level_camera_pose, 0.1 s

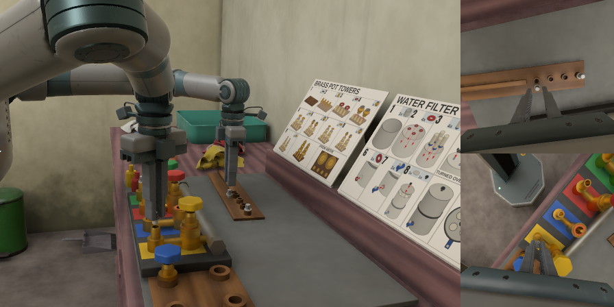R -141 335 802, 0 100 1, 68 0 74, 12. L 14 381 1173, 0 100 0, 24 0 -97, 28. Base. Camera 1277, 1 25 97, 100 -4 0
R465584451500600501568500574012 L503595543500600500524500403028 B500500500

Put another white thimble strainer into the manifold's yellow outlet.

R465584451500600501568500574009 L503595544
